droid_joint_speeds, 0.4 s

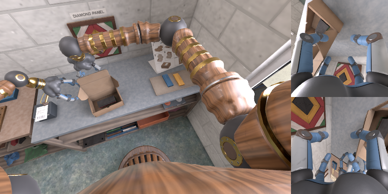R joints 4 87 -94 95 52 -80 -54, 724 228 1155, 55 14 -82, -74 53 -41, 100, tips 0 -60 179, 60 0 178, 0 59 179, -59 0 179. L joints 77 77 -104 100 101 -56 -61, 656 377 1003, 20 -51 -84, -18 82 -54, 100, tips 0 59 179, 60 0 179, 0 -60 179, -60 0 179. Torso joints 465. Base. Camera 103 -10 1693, 49 -12 -86, -22 -97 0

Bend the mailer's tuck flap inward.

[0.08, -0.04, -0.08, 0.46, -0.10, -0.20, 0.34, 0.49, 0.000, 0.000, 0.000, 0.000, 0.000, 0.000, 0.000, 0.000, 0.000, 0.000, 0.000, 0.000, 0.00, 0.00, 0.00, 0.00, 0.00, 0.00, 0.00, 0.49, 0.000, 0.000, 0.000, 0.000, 0.000, 0.000, 0.000, 0.000, 0.000, 0.000, 0.000, 0.000, -0.002, 0.000, 0.000, 0.000]
